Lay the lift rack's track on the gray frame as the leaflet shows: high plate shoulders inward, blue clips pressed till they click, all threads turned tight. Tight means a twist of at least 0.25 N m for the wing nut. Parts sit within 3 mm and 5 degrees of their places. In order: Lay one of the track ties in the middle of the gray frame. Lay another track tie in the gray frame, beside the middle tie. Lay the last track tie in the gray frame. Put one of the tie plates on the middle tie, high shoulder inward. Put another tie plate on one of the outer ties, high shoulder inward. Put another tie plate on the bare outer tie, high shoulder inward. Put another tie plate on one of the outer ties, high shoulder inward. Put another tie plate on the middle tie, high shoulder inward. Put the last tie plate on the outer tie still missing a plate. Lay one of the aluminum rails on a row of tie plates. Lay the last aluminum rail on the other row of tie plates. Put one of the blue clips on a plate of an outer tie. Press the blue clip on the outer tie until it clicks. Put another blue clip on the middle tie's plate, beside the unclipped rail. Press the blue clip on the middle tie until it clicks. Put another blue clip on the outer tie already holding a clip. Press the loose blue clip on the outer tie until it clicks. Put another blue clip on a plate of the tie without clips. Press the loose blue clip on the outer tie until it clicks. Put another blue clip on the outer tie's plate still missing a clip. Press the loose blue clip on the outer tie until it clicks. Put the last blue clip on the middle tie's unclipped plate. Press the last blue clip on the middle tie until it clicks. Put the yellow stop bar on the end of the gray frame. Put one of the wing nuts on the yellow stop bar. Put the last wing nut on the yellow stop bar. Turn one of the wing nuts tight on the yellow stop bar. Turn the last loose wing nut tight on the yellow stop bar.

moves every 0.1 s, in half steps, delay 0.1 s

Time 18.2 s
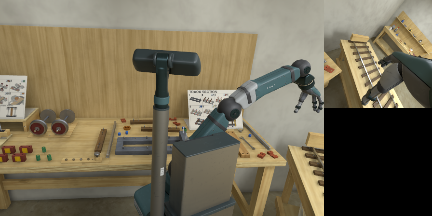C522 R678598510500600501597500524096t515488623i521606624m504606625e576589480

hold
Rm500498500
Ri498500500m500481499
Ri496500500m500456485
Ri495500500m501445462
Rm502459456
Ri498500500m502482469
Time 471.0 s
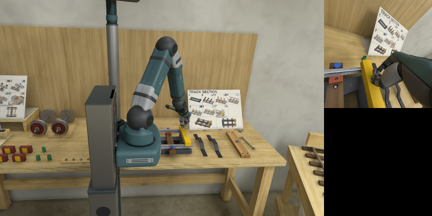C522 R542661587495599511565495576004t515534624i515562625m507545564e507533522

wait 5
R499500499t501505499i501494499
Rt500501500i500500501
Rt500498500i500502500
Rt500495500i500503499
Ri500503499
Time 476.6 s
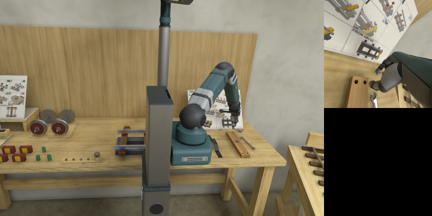C522 R638677624510599497548498588017t515525624i515569625m507543574e585563548

hold
hold
hold
hold
R504500501
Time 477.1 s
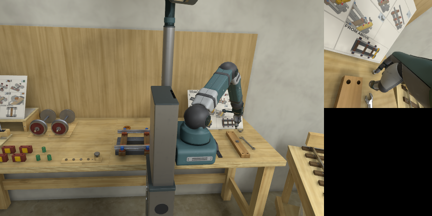C522 R642677625510599497548498588017t515525624i515569625m507543574e589563549

R517502511499498499500
R532506521496496496500
R547510530494494494500
R551510534494492494500
R541512527496494496500
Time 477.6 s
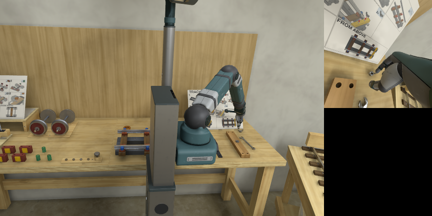C522 R648678629512599495545499589017t515525624i515569625m507543574e591569550

R527514518499496496500
R514510509500498497500
hold
hold
hold
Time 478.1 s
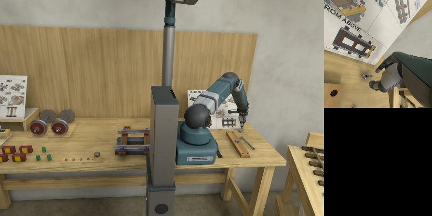C522 R655680633515599493542500591017t515525624i515569625m507543574e594577552

R494510506500498500500
R490522510499496499500
R491530508
R496530504
R499530501
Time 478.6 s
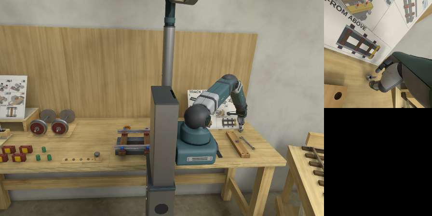C522 R653685634516598493541500591017t515525624i515569625m507543574e594580553

R499530501
R499520499500500500500
hold
hold
R500500500t500504500i500495500
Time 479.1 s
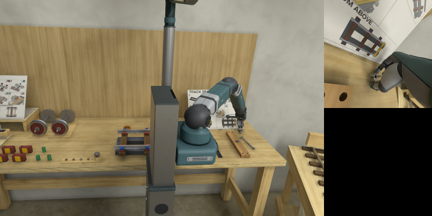C522 R653690634516598493541500591017t515525624i515569625m507543574e594584554

hold
Ri500495500
Rt500503500i500495500
Rt500503500i500495500
Rt500503500i500495500
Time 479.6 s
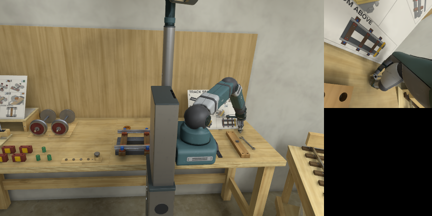C522 R653690635516598493541500591009t515529624i515563626m507543574e594584554

Rt500503500i501494500
Rt500501500i501497499
Rt500505499i501494498m500500499
Rt501509497i501492496m500500497
Rt501511497i501491497
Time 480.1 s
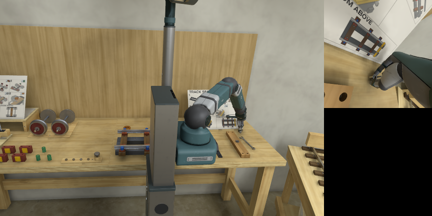C522 R653690635516598493541500591006t515530624i516559625m507543573e594584554

Rt501511497i501491497m500500497
R500496500m500500497
R500486497m500500497
R500472492m500500497
R500462472500502500500
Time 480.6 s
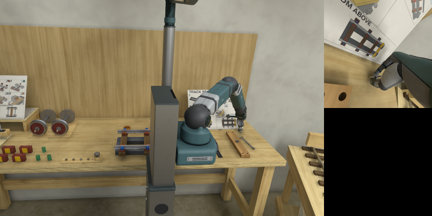C522 R653688634516598493541500591005t515531624i516559625m507544569e594583554

R502458451500506500500m500500497
R500452426500508500500
R499446411500510500500m500500497
R498442404500510500500
R496442402499510501500
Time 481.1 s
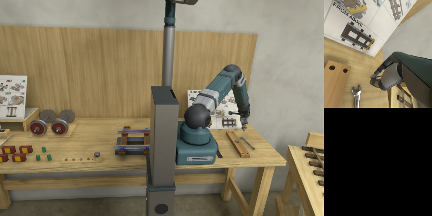C522 R653676618516598493546499589005t515531624i516559625m507544565e593565547

R493444402499510501500t502510497m500501498
R489442401499510501500
R485442402499510501500
R485442405499510501500
R485444411499510501500
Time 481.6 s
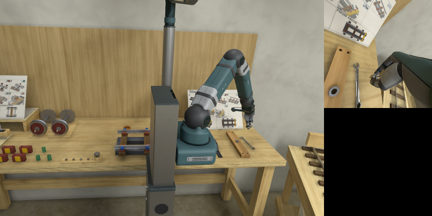C522 R649661593515598491554499584005t516531624i516559625m507545563e588544532

R483448418499510501500
R485458433499508501500
R487470450
R494484472499502501500
hold
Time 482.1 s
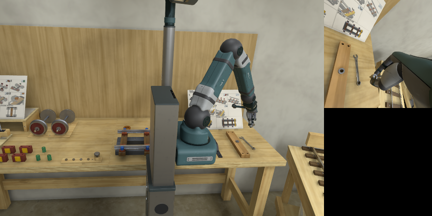C522 R645650576514598490560500580005t516531624i516559625m507545562e580532519

hold
R503500500500500500500
R501500499 B500500501
B500500510
B500500525
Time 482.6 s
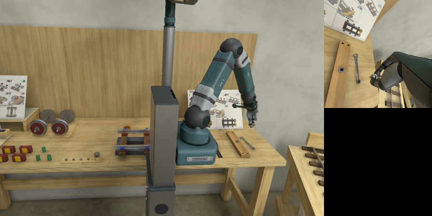C522 R645650575514598490560500580005t516531624i516559625m507545562e580531518

R499500501 B500500543
R497500503 B500500557
B500500565
B500500568
R500498500 B500500564
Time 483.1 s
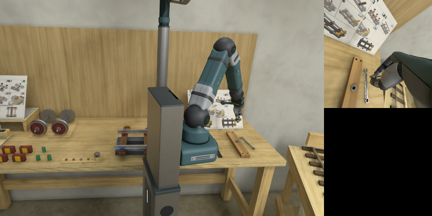C522 R627650595515599492544500590005t516531624i516559625m507545562e574531525

B500500557
B500500543
R501500499 B500500526
B498500509
R503500497 B492500500
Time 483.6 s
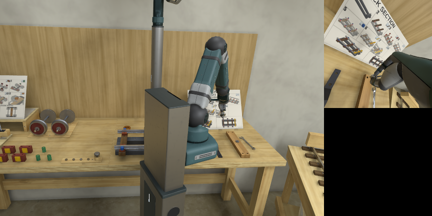C522 R608650609517598495529500596005t516531624i516559625m507545562e566531533

B481500498
B469500499
B457500499
B449500499
B442500500
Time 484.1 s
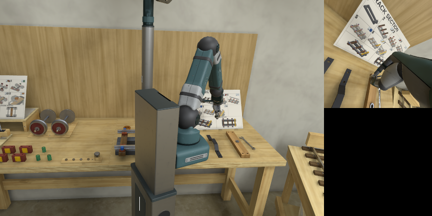C522 R596650602516599495530500595005t516531624i516559625m507545562e555531528

B437500500
B433500500
B431500500
R500500500 B433500500
B436500499
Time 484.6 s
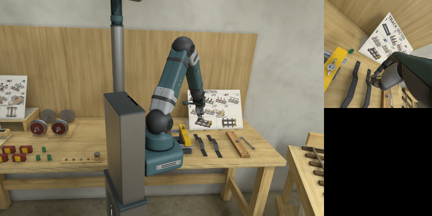C522 R565650587517598495530500595005t516531624i516559625m507545562e525531513

B442500499
B449500500
B457500500
B467500500
B479500500
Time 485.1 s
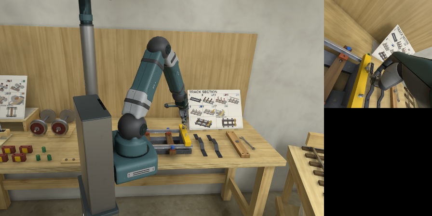C522 R540650575517598495530500595005t516531624i516559625m507545562e499531500

B491500500
hold
hold
hold
hold
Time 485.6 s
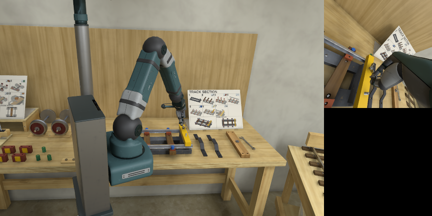C522 R537650574517598495530500595005t516531624i516559625m507545562e494531498

R511508486500504500500
R521518473501508501500
R527522462501512501500
R528522461501512501500
R523522469500510500500
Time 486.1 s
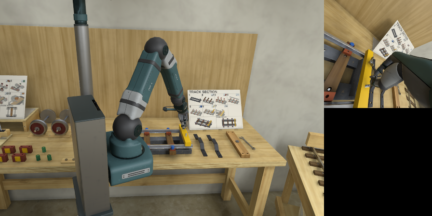C522 R541653568515599495536499593005t516531624i516559625m507545562e496532498

R514522480500506500500
R507514490
hold
hold
hold
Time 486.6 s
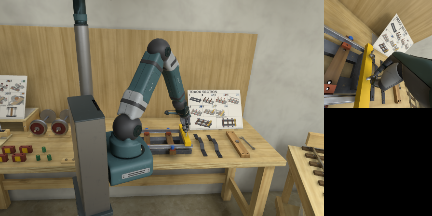C522 R544657565515599494539499592005t516531624i516559625m507545562e499533498

R501504501
R501510501
R501514501
R500514500
R500516500
R500516500
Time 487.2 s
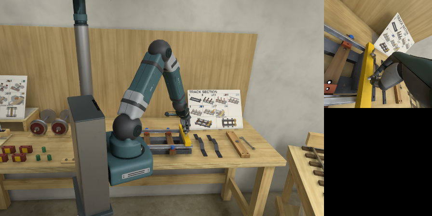C522 R544660565515599494539499592005t516531624i516559625m507545562e500534500

R500516500
R500514497
R501508499
R500502500
hold
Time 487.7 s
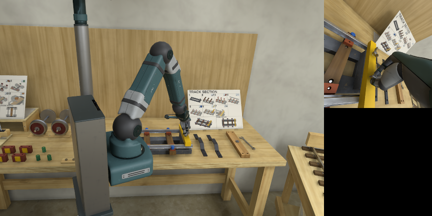C522 R544663565515599494539499592005t516532624i516559625m507545562e501536502

hold
Rt500507498i501493498
Rt500502499i500498499
R500502500t500499500i500501500
Rt500497500i499503500
Rt501495500i500505500
R500498500t500494500i500508500m500499505
R500486500t500497501i500506500m500499504
R500474497t499504501i500496500m499499511
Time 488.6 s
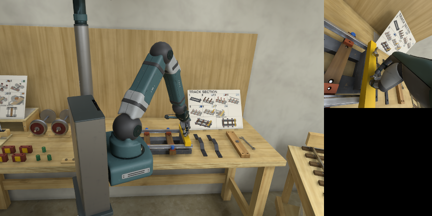C522 R544663565515599494539499592013t516526624i515565625m507544563e501536502

R500470497506504500500i500496500
R500474497511510500500t500506500i500495500
R501476496518514501500t500506500i500495500
R500478494524518502500t500505500i500495500
R499476493527520502500t500505500i501495500
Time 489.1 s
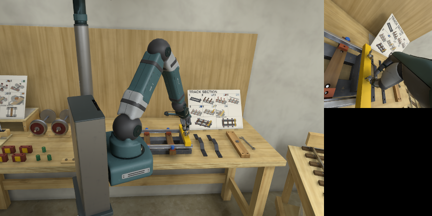C522 R544657565515599501545493589006t515532625i515562626m506543574e499533498

R500478492530520502500t500505500i501495500
R501480493528518503500t500505500i501495500
R500482494525516503500t499505500i500495500
R501486496523514503500t499505500i500495500
R501490496517510503500t500505499i500495499m500500499
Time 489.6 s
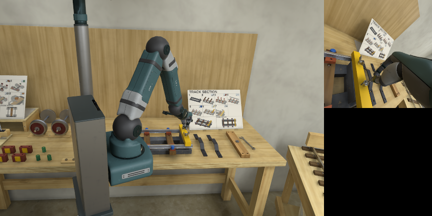C522 R544651564514596523559473576000t515539625i516555626m506543574e498530494

Rt501509497i502491497m500500497
Rt501508497i501492497
R500500500t501505498i501495498m500500497
Rm500500497
Rt501504499i500499500
Rt511507498i499511503m500499504
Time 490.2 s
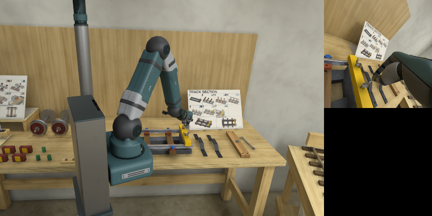C522 R544650564514595529563468571000t515541624i517552626m506543570e498530494

Rt533520490i499544501m499507533
Rt544533477i502571486m497549556
Rt535542464i509575469m498596536
Rt510544459i509551468m499596502
Rt498531469i508523481m501558481
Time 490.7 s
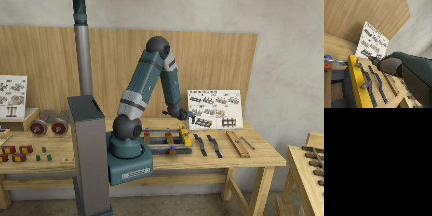C522 R544650564514595529563468571026t564580597i520630611m503612627e498530494

Rt495515485i504508492m501519487
Rt497501500i499494506m500501499
Rt497485511i492463525m499458517
Rt488471514i491430528m500412501
Rt476459507i494425516m502408464
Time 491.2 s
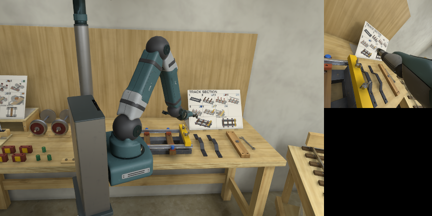C522 R544650564514595529563468571011t557594583i520620618m504620623e498530494

Rt468458495i499443501m503443453
Rt476469492m502483469
Rt486482496i501488497
Rt495494498i501496499m500499494
R500502503t498497499i501497499m500500495
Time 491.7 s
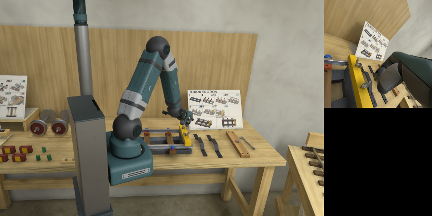C522 R544650564514595529563468571000t523546582i517550625m506543579e498530494

R500520517501498499500i500499500
R500538534501496499500t499499499i500499500
R500544528
R500538511
R499530499500500500500
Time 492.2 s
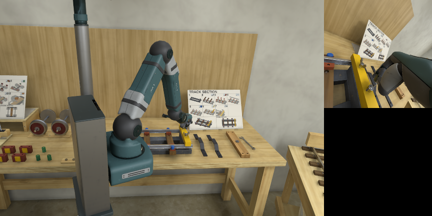C522 R544657569514594530561468572000t521544580i517548625m506544575e501535500

R501528499
R516518493500504500500
R530508485500508500500
R528500472500508500500
R517498460500508500500
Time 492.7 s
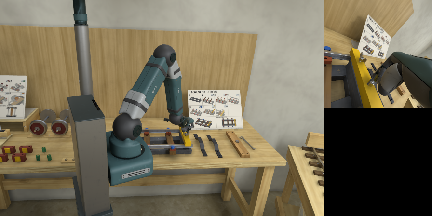C522 R548662567515594530564468570000t521544580i517548625m506544575e505539504

R495498458
R475500460
R460500477500496500500
R455500497500492500500
R460502520500490500500i500496499
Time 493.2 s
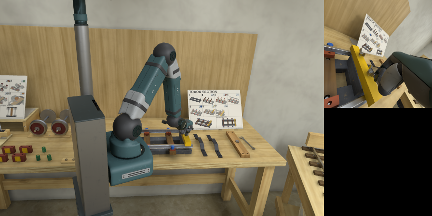C522 R543662559515594530564468569000t521544580i517551625m506544575e505537501

R472502537500490500500
R493500547500492500500i501496499
R510500547
R531498534500502500500
R542500517500506500500
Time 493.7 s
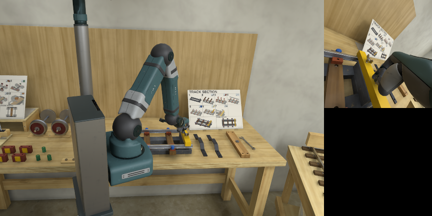C522 R541662568514594530560468573000t521544580i518543623m506544575e502538504

R545500495500508500500i499502501
R538500473500510500500
R521500459500508500500i499503501
R503500452500506500500i499505502
R482500456i499503501
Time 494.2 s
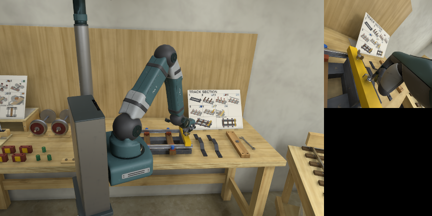C522 R549662564516594529565468569000t521544580i517547624m506544575e506539503

R466500469500498500500
R456500490500494500500
R456500510500490500500
R465502530500490500500i500496499
R481500544500490500500i500496499
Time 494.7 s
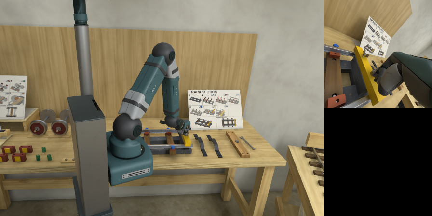C522 R540662560515594530562468571000t521544580i517551626m506544575e504537502

R503500548i500497499
R522500543
R538500524500504500500
R547500504500508500500
R541500482500510500500
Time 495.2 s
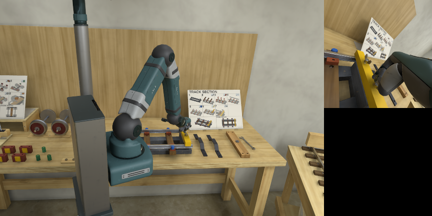C522 R544662569514594530561468572000t521544580i518544623m506544575e504539505

R530500465501510499500i499504501
R511500455501508499500i499504501
R490500453500504500500i499503501
R470500465i499504501
R458500480500496500500
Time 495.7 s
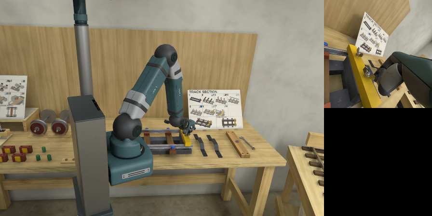C522 R547662560516594529566468568000t521544580i517549625m506544575e506539502

R455502503500492500500i500499500
R459502521500490500500i500499500
R476500538500490500500i500499500
R494498548500492500500i500498499
R517500545500498500500
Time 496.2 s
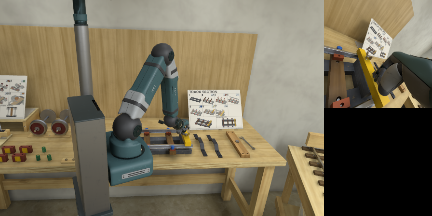C522 R539663564514594530561468573000t521544580i517548624m506544575e503538503

R532500533500502500500
R542500511500506500500
R545500492500508500500i499505502
R535500470500510500500
R520500458500508500500i499505502
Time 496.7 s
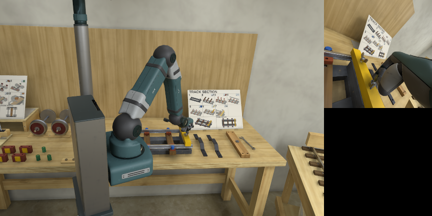C522 R547663568515594530563468571000t521544580i518546624m506544575e505540504

R499500453500506500500
R480500457i499502501
R463500474500498500500
R455502491500492500500
R458502514500490500500i500496499
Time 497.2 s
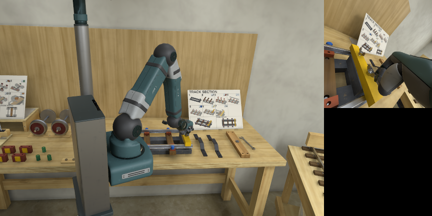C522 R544663559515594530565468569000t521544580i516554626m506544575e505538501

R467500532500490500500i501495498
R487500547500492500500i501494498
R507500550500494500500i500496499
R525500537500500500500i499501501
R537500520500504500500i500501501
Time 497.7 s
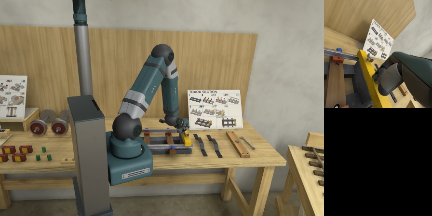C522 R540663567514594530560468573000t521544580i518544623m506544575e503539505

R538500502500506500500i499503501
R533500490500506500500
R523500483500506500500
R516500482
R509500483500504500500i499503501
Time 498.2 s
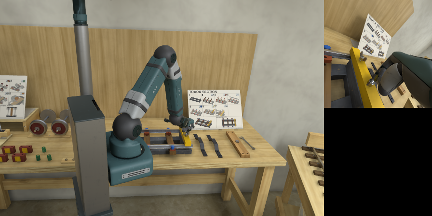C522 R548663567515594529564468570000t521544580i518544623m506544575e506540504

R504500484
R504500487500502500500i499501500
R501500493i500501500
hold
hold
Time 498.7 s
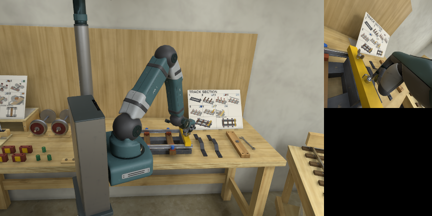C522 R549663565515594529565468569000t521544580i517549625m506544575e506540503

R497500489
R497500480500502500500
R497500483
Ri500496499
R500500494i500494498
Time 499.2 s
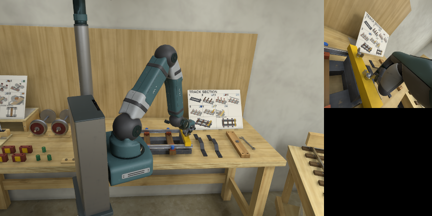C522 R548663562516594529565468569000t521544580i517552626m506544575e506539503

Ri501493498
R499500496i501493497
R493500490i501492497
R487500484i502489496
R489500486i502489496
